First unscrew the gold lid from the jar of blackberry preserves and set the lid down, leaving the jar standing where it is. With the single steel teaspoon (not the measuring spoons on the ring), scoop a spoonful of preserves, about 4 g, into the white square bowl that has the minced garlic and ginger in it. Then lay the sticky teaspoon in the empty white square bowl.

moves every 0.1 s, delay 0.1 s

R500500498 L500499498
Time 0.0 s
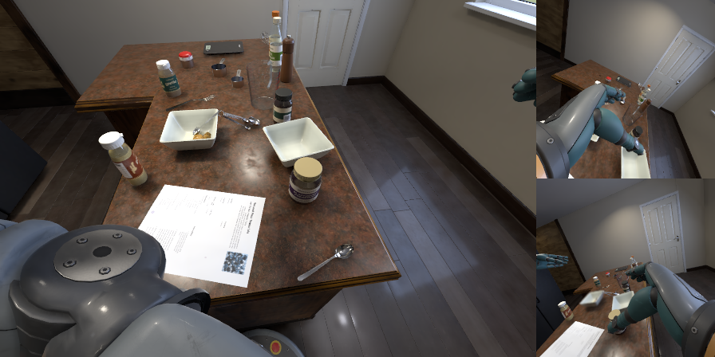C549 R568536292416543533516462591096t515488623i521606624m504606625r487607622l472604602e592587232 L470511342567544560564508424096t515512623i521394624m504394625r487393622l472396602e403528267

R500497498 L500497498
R500491498e500492500 L500491498e500491501
R500484499e499484500 L500484498e500483501
R500478498e500478501 L500477498e501477501
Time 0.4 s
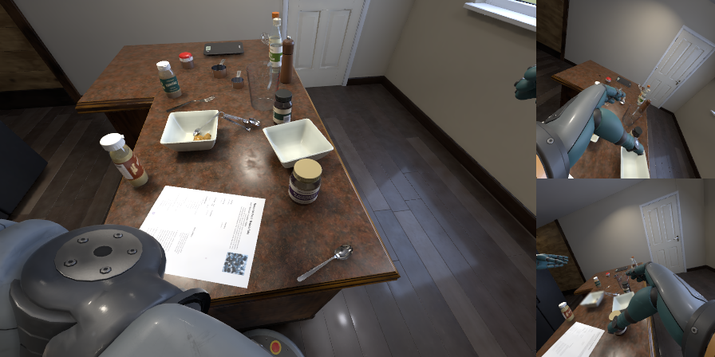C549 R568535292416543533516462591096t515488623i521606624m504606625r487607622l472604602e592587232 L470510342567544560564508424096t515512623i521394624m504394625r487393622l472396602e404529267

R500475498e501476502 L500474498e502476501
R500476498e501477501 L500476498e502477501
R500479499e500479500 L500479499e500479501
R500479499e500479500 L500478499e500478501
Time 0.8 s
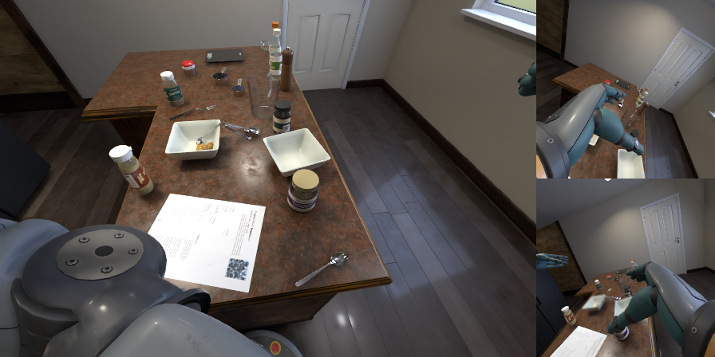C549 R568534292416543533516462591096t515488623i521606624m504606625r487607622l472604602e592587232 L470509342567544560564508424096t515512623i521394624m504394625r487393622l472396602e404528267

R500479498e500480500 L500479498e500479501
R500480498e500481500 L500480498e500480500
R500481498e499482500 L500482498e500481500
R500485498e498485499 L500485498e499483501
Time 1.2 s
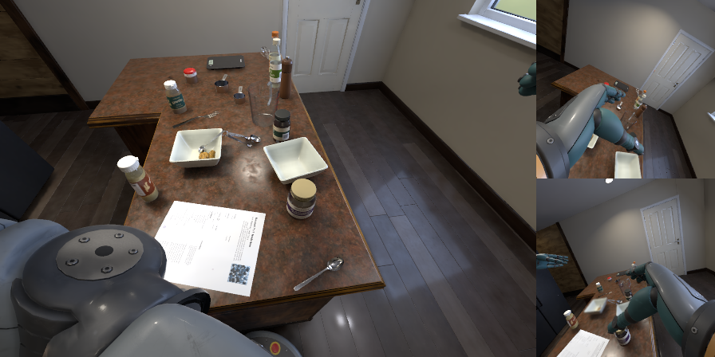C549 R568534292416543533516462591096t515488623i521606624m504606625r487607622l472604602e593586232 L470509342567544560564508424096t515512623i521394624m504394625r487393622l472396602e404528267

R500493498e497492498 L500492498e499490501
hold
hold
hold
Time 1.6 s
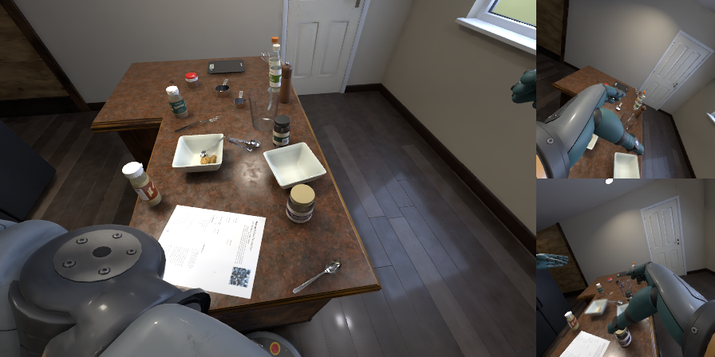C549 R568536292416543533516462591096t515488623i521606624m504606625r487607622l472604602e592587232 L470511342567544560564508424096t515512623i521394624m504394625r487393622l472396602e403528267

hold
R499504500499501500500 L500503500500504503500t500499500i500501500m500501500r500502500l500501501
R497510502497503500500 L500508502499508507500t500495501i500503501r500504500l500503502
R495515505496505500500 L500512505497511509500t500499500i500501500m500502500r500502500l500501501
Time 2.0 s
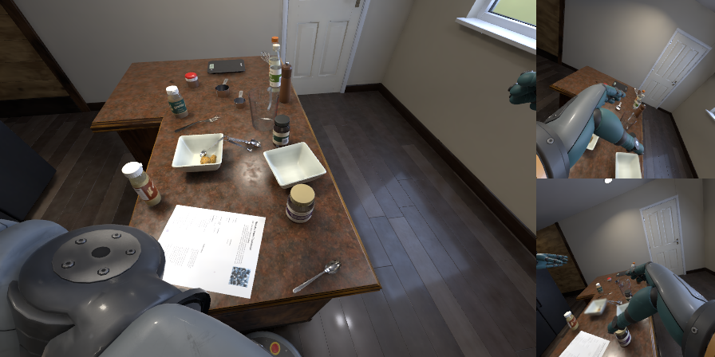C549 R567538293416543533517463591096t515488623i521606624m504606625r487607622l472604602e592587232 L470512343568546557561510421096t515511623i521395625m504394625r487394622l472396603e403529268

R494517506495505501500 L500515506497513511500t500494501i500505501m500501500r500505500l500503502
R495519507495506501500 L501516507497514512500t500487503i500508502m500503501
R495520506495506500500 L502516507497514513500t500495501i500505501m500505500r500504500l500503502
R495519506495506500500 L502516506498514513500i500502500r500503500
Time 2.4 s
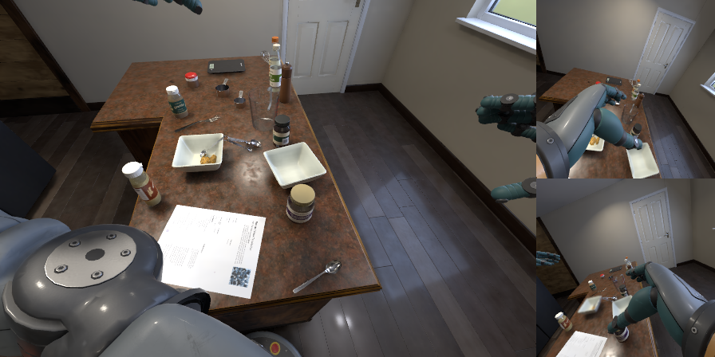C549 R565546296419545537525470592096t515488623i521606624m504606625r487607622l472604602e590592229 L470520346568560541542514410087t515501625i521402626m504397626r488400622l472400605e402535273

R495519506494506500500t500501500r500499500 L502516505499515512500t500502499i500501499m500504500r500503500l500503501
R495519506494505501500i500499500m500499500 L503516506499515511500t500501500i500498500m500501500
R495519506495505501500e493509499 L504517506500516511500t500493501i500502501m500502500
R495519506495506500500e492509499 L505518506501516511500t500500499i500501500r500501500
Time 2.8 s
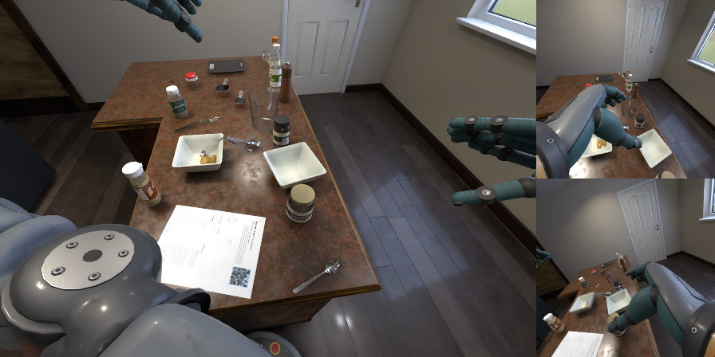C549 R563554300422548539533478592096t515489623i521605624m504606625r487606622l472604602e588596226 L471528348564573524517517403086t515503625i521402626m504401626r488403622l473406607e403539279

R494519506495506500500m500499500l500499501 L505518505501516510500t500498500i500501500m500501500
R494519506495505501500 L505518505501516509500t500489500i500505500m500504500
R494520505495505501500 L506518504502517509500t500501500i500499500m500500499
R494520505496505501500 L507518504503517509500t500494500i500502500m500502500
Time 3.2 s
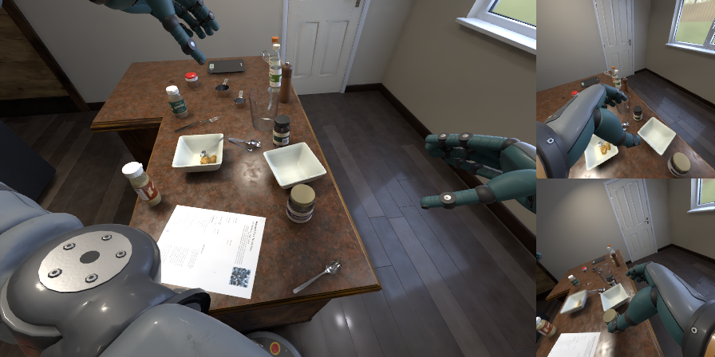C549 R560563303425551542541486590096t515489623i521605624m504605625r487606622l472603603e585600225 L473536351557582510490518402075t515495625i521406626m504404625r488404622l473406608e404542284

R494519506497505501500i500499501r500499500 L508518504503517508500t500508499i500498499m500499500
R494519506497504501500i500500501 L508518504503517508500m500501500
R494520505497504501500e489510499 L509519503503517508500
R494520505497504502500e487511499 L510520502504517507500
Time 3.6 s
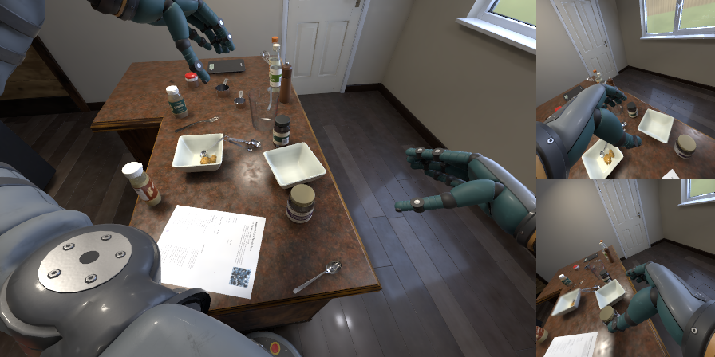C549 R558572307427552544547491588096t515489623i521605625m504605625r488605622l472603603e582604223 L476545353547588499463519409081t515501625i521405626m504404625r488404622l473406608e406545290

R494520505498504502500 L510519501504517506500
R494520504498503502500 L510518501504517506500
R493520504499503503500 L511519501505518506500
R493520505499503503500 L512520500505518506500
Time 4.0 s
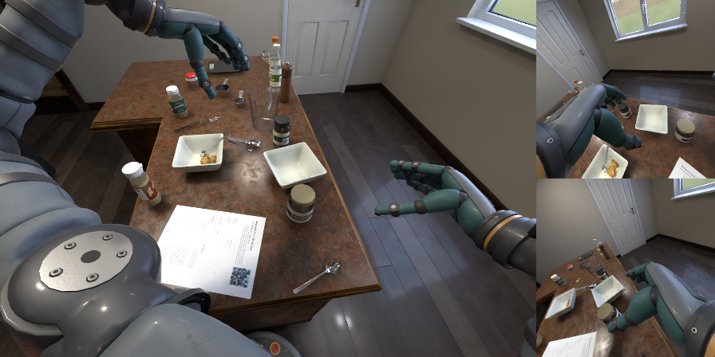C549 R555581309428551547552496585096t515489623i521603625m504605625r488605622l472603603e576608221 L480554355538592493438519424083t515502624i521404625m504404625r488404622l473406608e409548296

R493520504500502502500 L513519499504518506500
R493520504500502502500 L513518498504518505500
R494521504501502503500e482511494 L513519498505518504500
R493521503501502504500 L514519497505518504500
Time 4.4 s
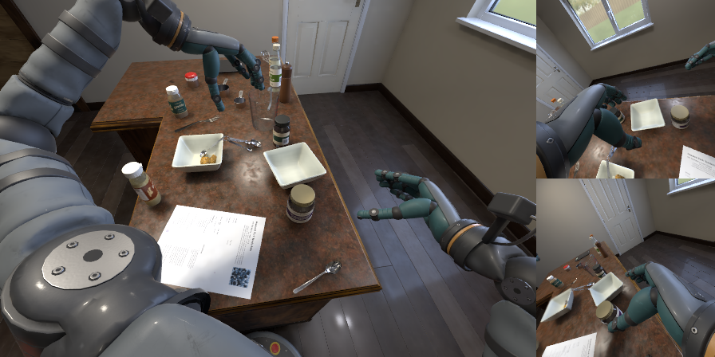C549 R552590312428549549555498583096t515489623i521603625m504605625r488605622l472603603e571613218 L486563355527596490418518445083t515502624i521404625m504404625r488404622l473406608e414552302

R492520503502502504500 L514519496504518504500
R493521503502501503500 L515518495504518504500
R493521503502501503500e492505490 L515518495505518503500
R492521503503501504500e497503489 L515517494505518503500
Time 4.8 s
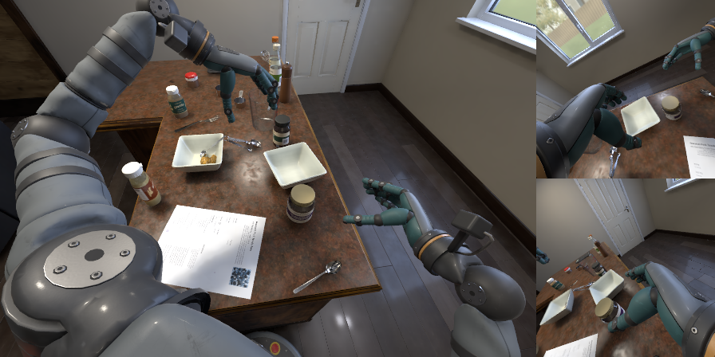C549 R548600314426543552557499582096t515489623i521603625m504605625r488605622l472603603e564617213 L492571354519598490405515471083t515502624i521404625m504404625r488404622l473406608e421557309

R492520503503501504500 L515517493504518503500
R493521503503501504500 L515516492504518502500
R492521503503501504500 L515517492504518502500
R492521502503501504500 L515517491504518502500
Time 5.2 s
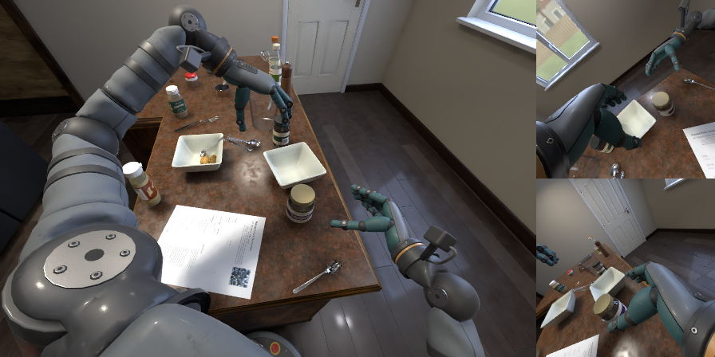C549 R545609316424536554558499581096t515489623i521603625m504605625r488605622l472603603e561618209 L498579352512599492401512499083t515502624i521404625m504404625r488404622l473406608e427561314

R492520503503501504500 L516516490503519502500
R492520503503501504500e498500497 L515515489503519502500
R493520503503501504500e505498498 L515514489503518502500
R494517502502500503500 L515514488503518501500
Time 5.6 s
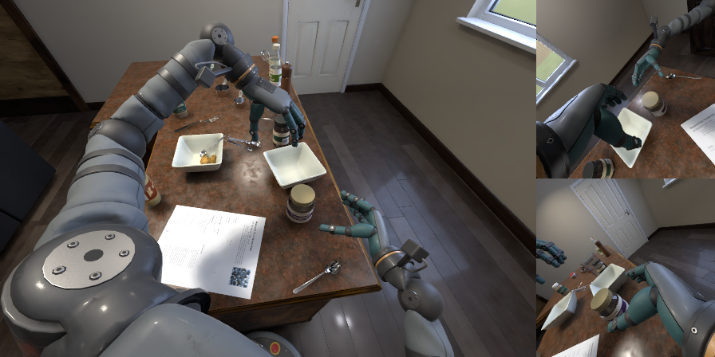C549 R541618318423529557559500580096t515489623i521603625m504605625r488605622l472603603e558619206 L504587348507600494404508528083t515502624i521404625m504404625r488404622l473406608e436565318

R495513501501500502500 L515514487503519501500
R497507500501500501500 L514514487503519501500
L514513486502519501500
L514512485502519501500
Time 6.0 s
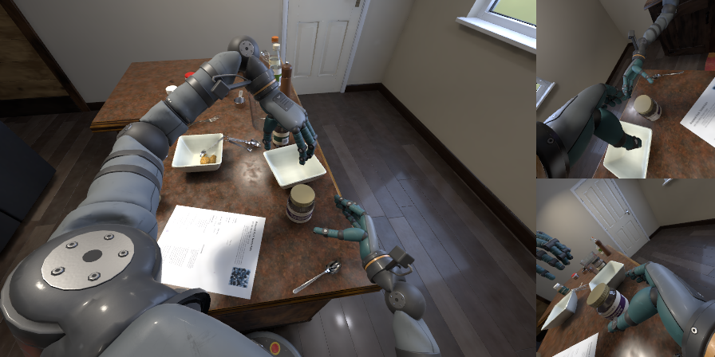C549 R539623319422526557559500580096t515489623i521603625m504605625r488605622l472603603e559619205 L511593344504600496416505555083t515502624i521404625m504404625r488404622l473406608e444568321

L513511485502518501500
L513511485502518501500
L513511485501519501500
L513511484501519500500
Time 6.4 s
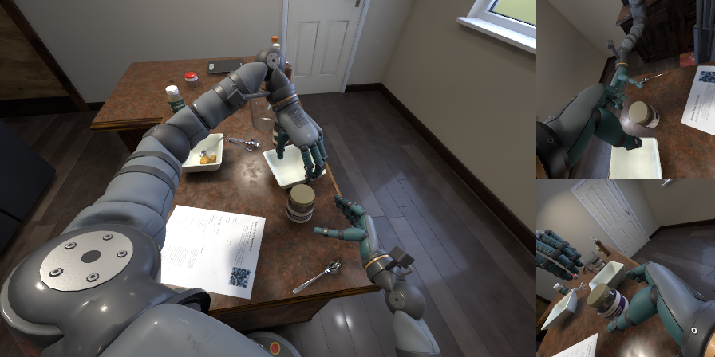C549 R539622319422526557559500580096t515489623i521603625m504605625r488605622l472603603e559619205 L517598338501600498435502576083t515502624i521404625m504404625r488404622l473406608e453571323

L512511484501518500500
L510509487501515501500e519499502
L508507490501512501500e514495502
L505503493501507500500
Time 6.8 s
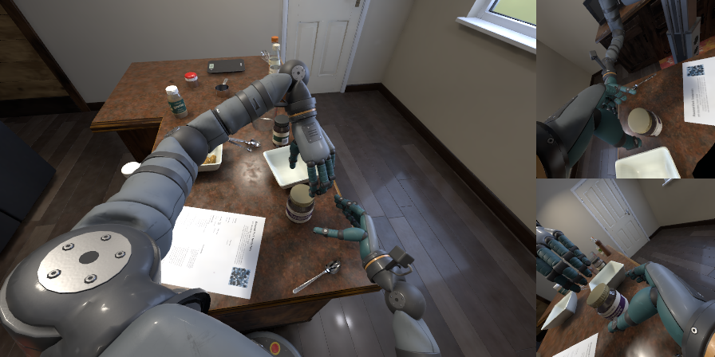C549 R539622319422526557559500580096t515489623i521603625m504605625r488605622l472603603e558619205 L521603333500600499457501590083t515502624i521404625m504404625r488404622l473406608e461572323

hold
hold
hold
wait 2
R501499497 L500499497
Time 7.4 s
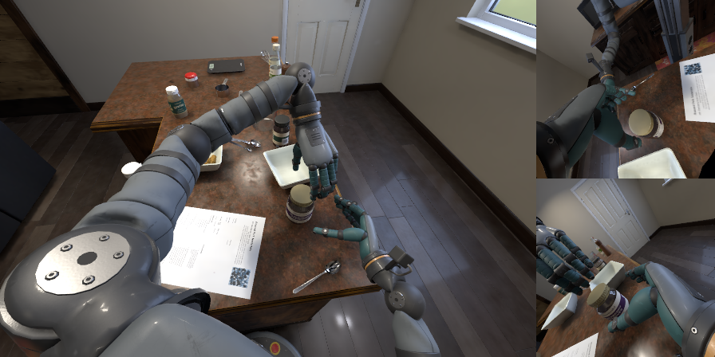C549 R539622319422526557559500580096t515489623i521603625m504605625r488605622l472603603e559619205 L522604332500600500461500592083t515502624i521404625m504404625r488404622l473406608e462571324

hold
R500499498
hold
hold
R494502503t500501501i500501500m500499500 L500504498t500499500r500501500l500497499
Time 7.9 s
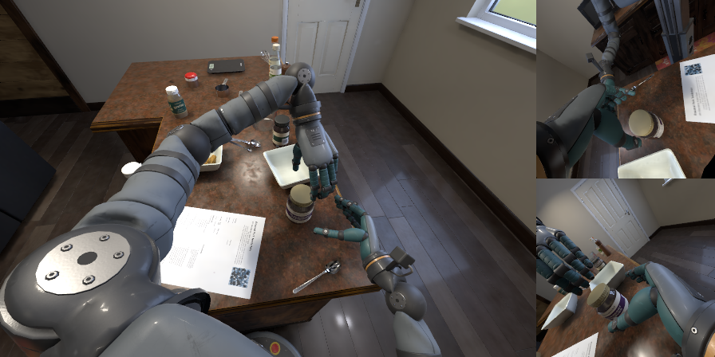C549 R539622319422526557559500580096t515489623i521603625m504605625r488605622l472603603e559619205 L522604331500600500460500592083t515502624i521404625m504404625r488404622l473406608e462571324

R488505508t500502501i500499500m500498500r500499500l500499501e496501510 L500510498t500498500i500502500m500502500r500502500l500498499
R482508512i500499500e499500514 L500514499t500496500
R479509515t500502501m500498500r500498500e496500517 L500516499t500498500i500502500r500502500l500501500
R479509516 L501515499t500496500i500502500m500502500
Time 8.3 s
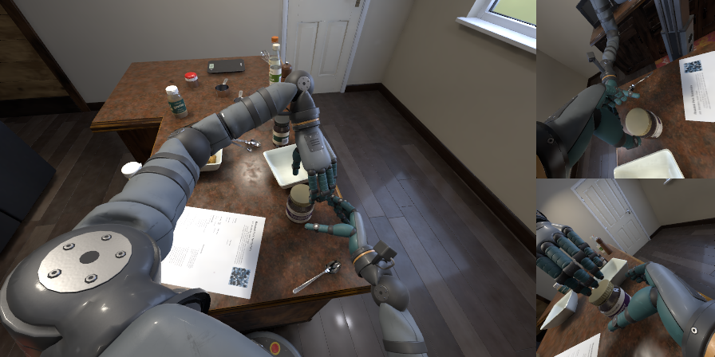C549 R533625324422526557559500581096t515491624i521602625m504603625r488604622l472601604e557619209 L522608331500600500460500592078t515499625i521406625m504406625r488405621l473405607e462573323

R480509514t500503500i500498500m500497500r500498500l500499500 L501513498t499500500i500501500m500501500
R481508512t500504501i500497501m500499500r500498500 L500512498r500501500l500502501
R484506511t500502500i500497500m500498500l500498501 L500511498t500498500i500503500m500503500r500503500l500508502
R488504508t500506500i500493500m500493500r500493500l500496502 L500509498t500492500i500508500m500509500r500508500l500511502
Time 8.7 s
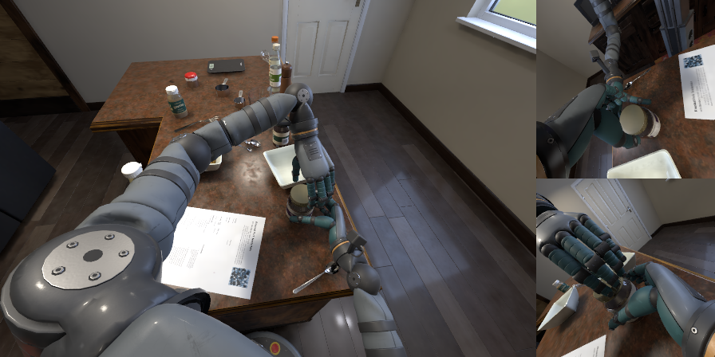C549 R524629330422526557559500581091t515494625i521600626m504601625r488601622l473597606e552620215 L523614331500600500460500592076t515498625i521407625m504407625r488407621l473407607e462575322

R491502505t500509500i500489500m500488500r500488500l500492503 L500506498t500489500i500512500m500512500r500512500
R495500502i500489500m500488500r500488500l500489503 L500503498t500489500i500511500m500511500r500511500l500506500
R498500500t500507499i500489500m500488500r500488500l500490502 Li500503500m500501500r500505500l500501500
Rt500509499i500490499m500489500r500490500 Lt501480498i500508500m500501500
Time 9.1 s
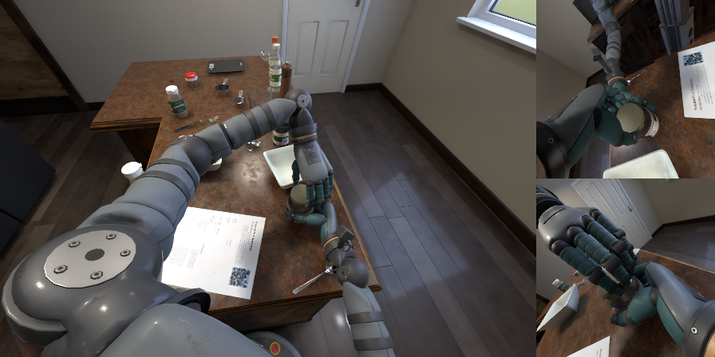C549 R521630333422526557559500580070t515503625i521587626m504589625r488589622l473587609e549619218 L523617331500600500460500592058t515491625i521417625m504418625r488419621l473418609e462577322

Rt500510500i500496500m500495500r500502500l500496500 Lt502467494i500515499m500505499
Rt500506500m500499500r500499500 L501499498t502467493i499518498m500508499
Rt500521499i500493499m500497499r500498500l500499500 Lt502466491i499523496m500513497r500502500l500502500
Rt501534495i500484498m500492498r500496500 Lt502467492m500513498r500505500l500505500
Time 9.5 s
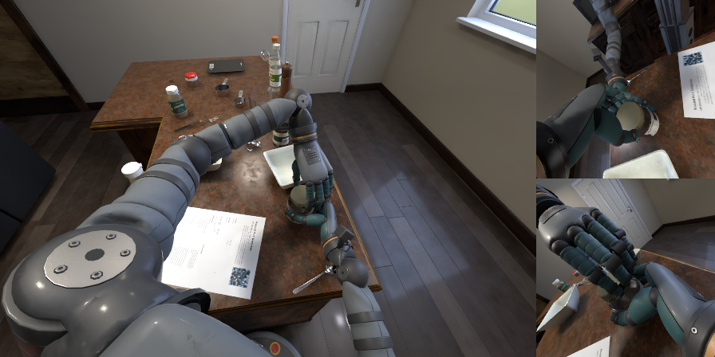C549 R521630333422526557559499581063t516505624i521583626m504584625r488587622l473583609e549619219 L523617331500600500460500592055t515486624i521416626m504417625r488419621l473417609e462577322

Rt501537494i500482498m500490498r500495500 Lt502469493r500504500l500504500
Rt501538493i499480497m500487498l500498500 Lt502471494i499519498m501510499
Lt502475495i499516498m501509498
L500499498500493500500t501480497i499513499m501507499
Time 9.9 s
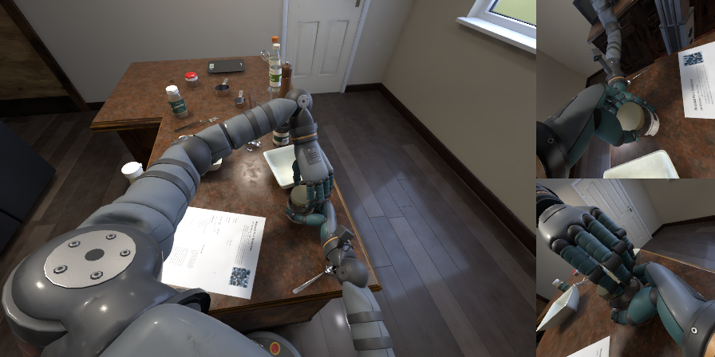C549 R521630333422526557559499580060t517507624i521582625m504583625r487586622l473583609e549619219 L523617331500600500460500592055t515487625i521417625m504418625r488423622l472421609e462577322

Rt500537493l500497500 L500500498500480500500t501482498i499512499m500507499
L500500499500467500500t503483498m500506499
Rt499535494i500481498m501489498l501497500 L500499499500457500500t507483498
L500499499500452500500t511483498e458497491
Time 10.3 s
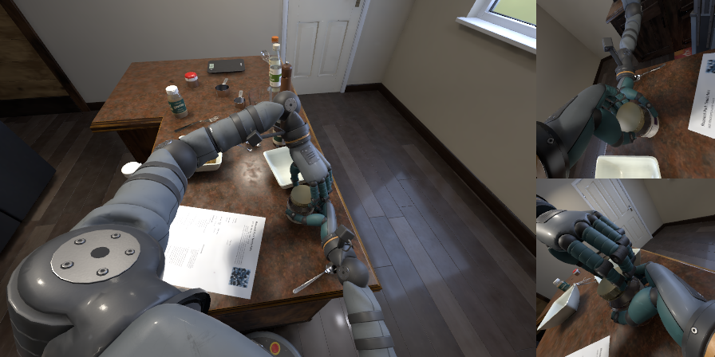C549 R521630333422526557559499581060t516507624i521582625m504583625r487586622l472583609e549619219 L523617331500600500431500572055t507487624i522418625m505418625r488423622l472421609e455578321

Rt501534495i500483498l501496501 L500499498500450500500t515483499
Rt502534495i499485498m500491498l500496501 L499499496500452500500t516486499m500502500
Rt504534496i499487498m499492499r500496500 L499499494499454500500t516491500i498507499m500499500
Ri499489498l499498500 L499500493498455500500t514498501i499503500m500497501
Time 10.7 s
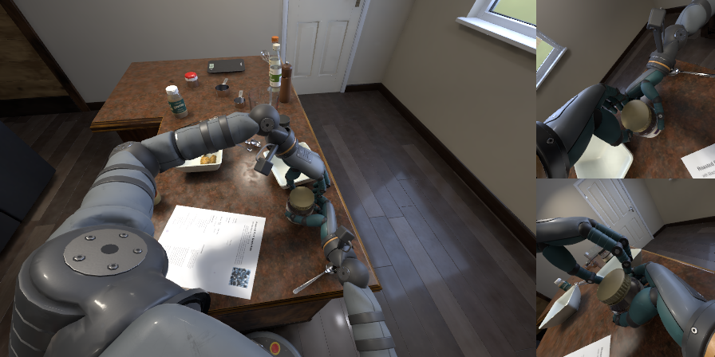C549 R520629332422526557558498581061t512504624i522578625m505582625r488586622l474584609e550619218 L523616333500600502400500509043t506481623i521421625m504423625r488423622l472422609e439576316

Rt507535496 L500501491498456500500t513502501i499500500e494505495
R501502501 L501501493499456500500t512503501i500501500m500498500
Rt505536495i499488498l499497501 L502501493499454500500t511503501i500501500m500498500
Ri499486498m500491498 L502500496500452500500t510498501m500499500
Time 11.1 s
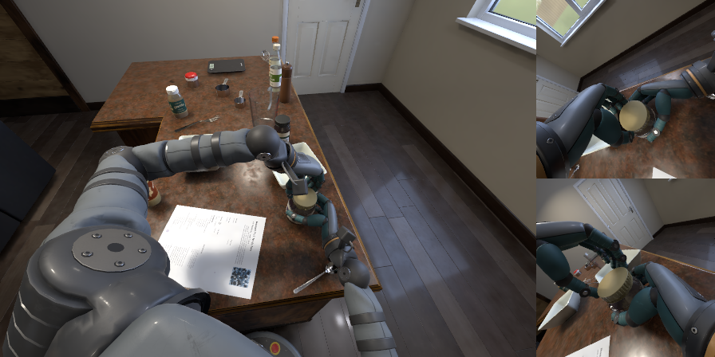C549 R521630332422526557559498581060t516506624i521581625m504583625r488586622l473583609e551619218 L523616332500600500416500446053t509487624i520418625m504420625r488423622l472422609e435577314

L502499498500451500500t510492500i500507500m500501500
Rt500533495i499484498r500496499l501499500 L501499499500451500500t507490500i499506500
L500499498501457501500t501496500i500502500m500501500
Rt498531496 L501499498501466501500t500501500i500499500m500499500r500499500l500499500
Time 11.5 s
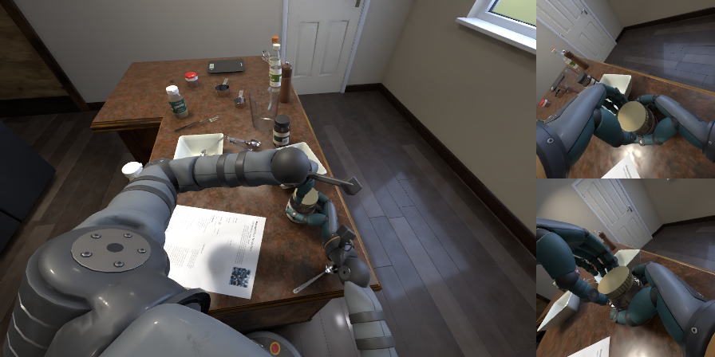C549 R522630333422526557559499581060t518507624i521582625m504583625r487586622l472582610e550619219 L523616332501600500471500404054t509488624i521418626m504420625r488423622l472422609e448586316

L501500498500480501500t501503500i500498500m500497500r500498500l500498500
Rt497530496i500484498 L500499499500492501500t501503500i500497500m500497500r500497500l500497500
Rr501496500 L500499499t501502500i500497500m500497500r500497500l500497500
Rt496530496 L500500499500502501500t502506500i500494500m500494500r500493500l500493500
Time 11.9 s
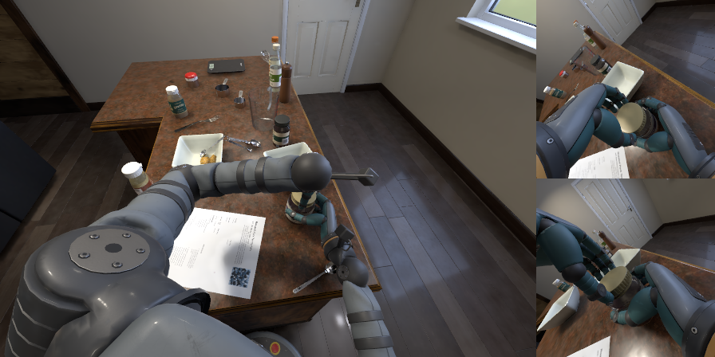C549 R521630333422526557559500581060t518507624i521582625m504583625r487586621l473582609e549619219 L523616331501600500495500400061t509492624i521415626m504417625r488421622l472419609e458589316

L501500498500513501500t504509500i500492500m500491500r500487500l500487498
L500500498500526500500t504506500i500495500
L499500499500538500500t503502500r500493500
Rt498532495 L499500499500545500500e457477499
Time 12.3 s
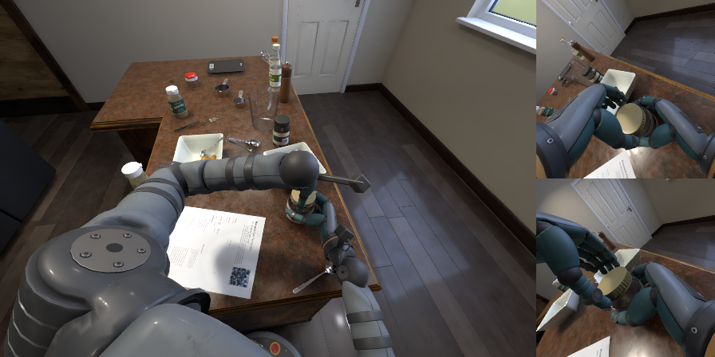C549 R521630333422526557559500580060t516507624i521581625m504583625r488586621l473583609e548619219 L523616331500600500468500405076t513499624i521408626m504409625r488409622l472406607e453588316

L500499498500548500500l500501500
L501499498500548500500t501500500l500501500
L501499498500546499500l500501501
L501498499500544499500l500501501e490485501
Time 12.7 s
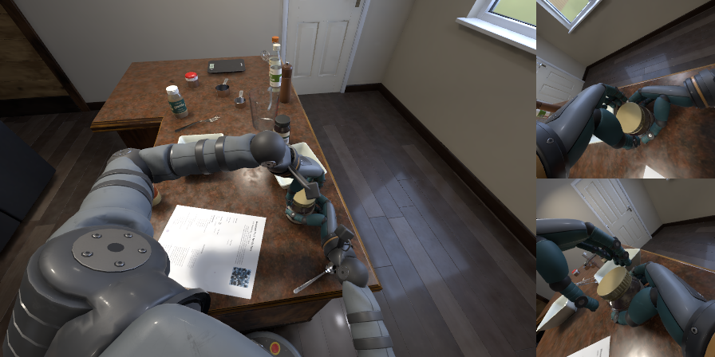C549 R521630333422526557559500580060t516507624i521581625m504583625r488586621l473583609e549619219 L523617331499600500414499449076t514499624i521408626m504408625r488408622l472407607e437578315

L500498500500542499500
Rt497531495 L500499500500541499500l500499500
L501500498500543499500
L500500498501546500500
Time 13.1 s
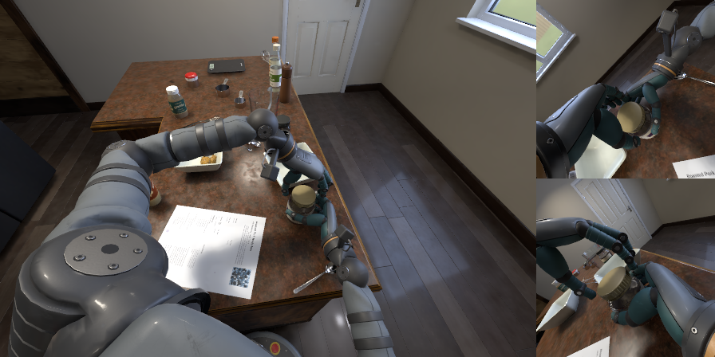C549 R521630333423526557559499580060t516507624i521581625m504583625r488586621l473583609e549619219 L523617332500600499401500511076t515499624i521408626m504408625r488408622l472407608e437575316

L500499498501549500500
L501499498500550500500
L501499498500546500500t500493500i500503499m500505500r500505500l500505501
Rt497530496i499485498 L500499498501538500500t500487500i500509499m500511500r500510500l500511501
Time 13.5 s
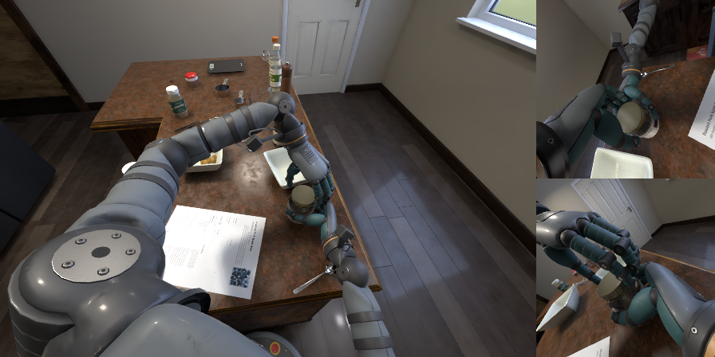C549 R521630333423526557559500580060t516507624i521581625m504583625r488586621l473583609e549619219 L523616331500600499433501574076t515499624i521408626m504408625r488408622l472407608e451577320

L499500498501527500500t500487500i500511500m500512500r500512500l500510501
L499500498500513500500t500496500i500503500m500501500r500506500l500503499
Lt501487499i500507500m500501499r500503500l500500499
Lt501473496i500513499m500505499
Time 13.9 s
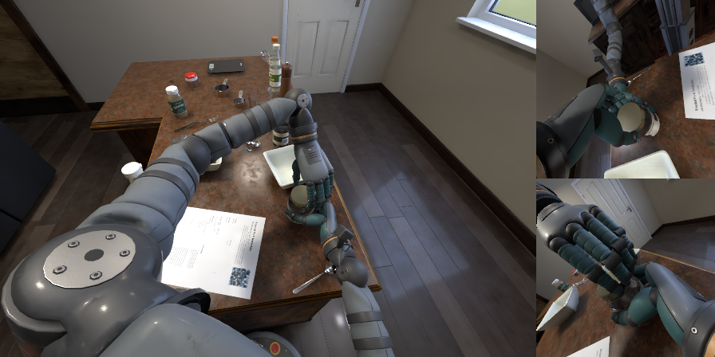C549 R521630333423526557559499580060t516507624i521581625m504583625r488586621l473583609e548619219 L523616331500600499460501592059t515489624i521415625m504416625r488419622l473418609e462576322

Lt502465492i500519498m500509498
Li499520498
Lt502466491i499523497m501512498r500504500l500503500
L501500498500495500500t502469493i499521498
L501500498500482500500t501472494i499520498m501511499
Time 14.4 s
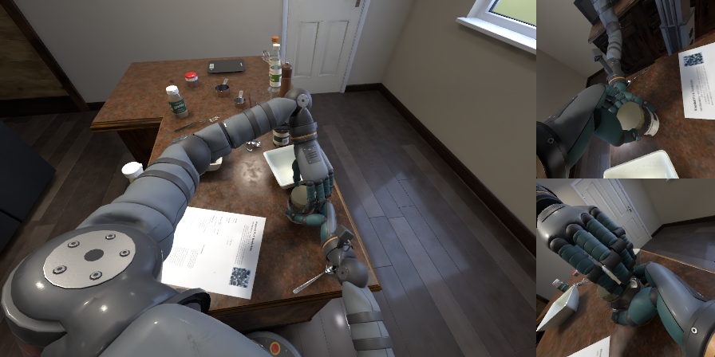C549 R521630333423526558560499580060t515507624i521581625m504583625r488586621l473583609e548619219 L523616331500600499460501592055t515485624i521415625m504416625r488420622l473419609e462576322

L500500498501468500500t502475495i499517499m500510499
L500500499501458500500t505478496i499515499m499509499e461500494
Rt498531496 L500499499500453500500t510481498i498513499
L500499499500451500500t514484498i497512499m499507499
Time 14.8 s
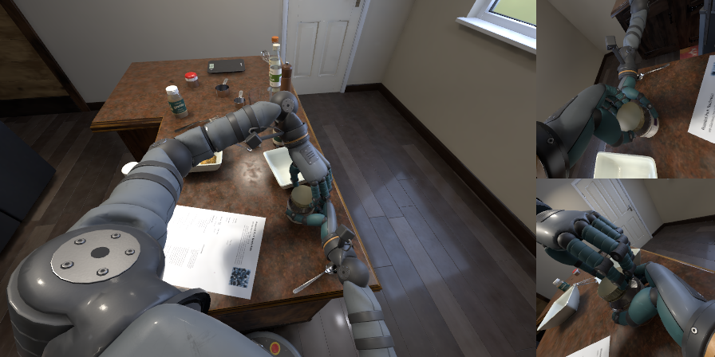C549 R521630333422526557559500581060t514507624i521581625m504583625r488586622l473584609e549619219 L523616331500600500426500567054t506485624i523416626m505417625r488423622l473421609e451577320

Rt501533496r500496500 L500499497500451500500t516487499i497510499m500502500
Rt503535495l499497501 L500499495499454499500t516492500i497507499m500498500
Rt505538494 L500500493499456499500t514497501i498504500
Rt506539494i499486498m500490498l498497501 L500501493499457500500t512501501i499502500
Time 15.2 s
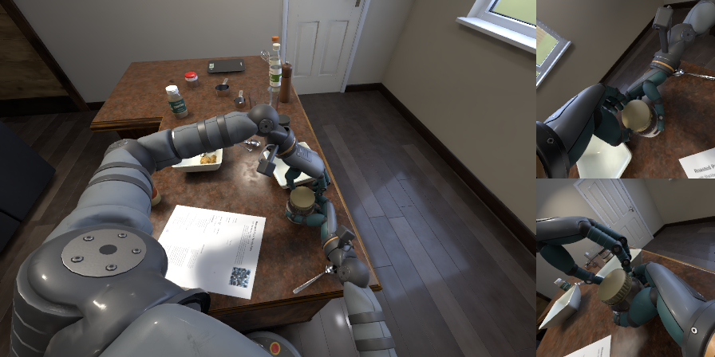C549 R521629332422526557558498581060t511505624i521579625m505582625r488586622l474584609e550619218 L523615333500600501400500503045t506480623i521419625m504422625r488423622l473421609e436574316

Rl499498500 L501501494499457500500t511502501i500501500m500498500
Rt506538494 L502502493498455500500t511503501e513517500
Rt503536494 L502500496499452500500t510497501i500503500e525522503
Rt501534495l500498500 L501499498500450500500t510489500i500507500m500502500
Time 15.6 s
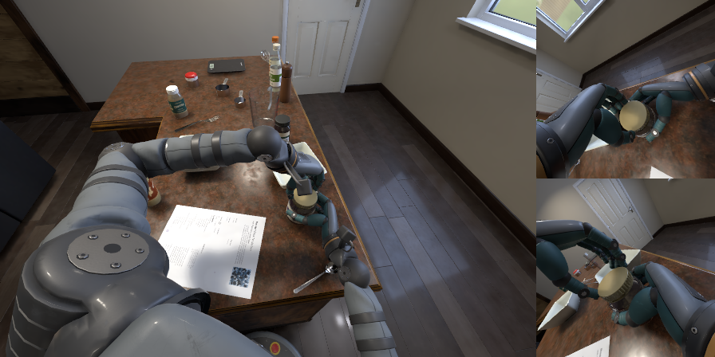C549 R521630333422526557559499581060t516507624i521581625m505583625r488586622l472583609e550619219 L523616332500600500419500442055t510487624i520416625m504419625r488423622l473421609e436577315

Rt500532495m500490498 L501498499501450500500t508479498i500511500m500504500
Rt499531496i500485498l500498500 L501498499501456500500t508469494i499516498m501507499
Rt498529496l500498500 L502499498501464501500t510470494i499517498
Rt497528497 L502498498500477501500t514477495i498514498
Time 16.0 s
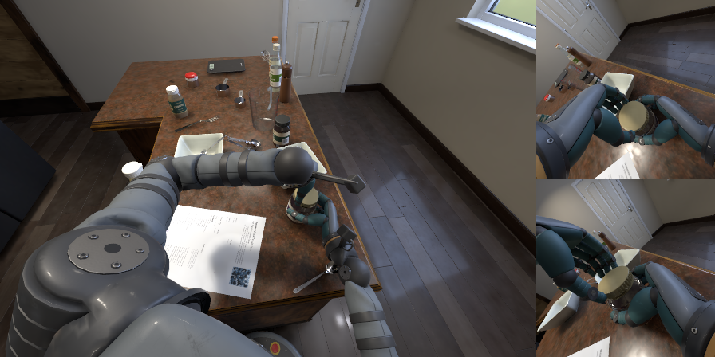C549 R522629333422526557559500581060t518508624i521582625m504583625r488586622l472583609e550619219 L522615332501600500475500403050t508484624i521417626m504422625r488423622l473421609e452585317

Rt496528497l501497500 L502495499500490500500t516485498i498510499m500499500
Lt514492499i498507499m499498500
Rt496524497i500486499m500491498r500496500 L501497500t509496500i499505500m500496501
Rt495523497i500485499l501496501 Lt506498500i500504500
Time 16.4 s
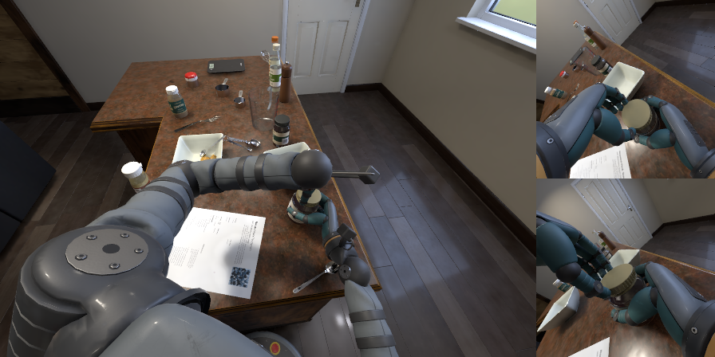C549 R521630333422526557559500581057t518510624i521582625m504582625r488585622l473582609e550619219 L522615331500600500495500400047t513482624i520418625m504423624r488423622l473421609e458588317

Lt505499500i500502500m500497501
Rt495520498i500488500m500493499l501497500 Lt504498500
Rt498508500i500495500m500497500r500499500l500499500 L502497499t502498500i500501500m500500499
Rt501500500i500501500m500501500r500501500l500501500 L502496499t500499500i500499500m500501500e503495503
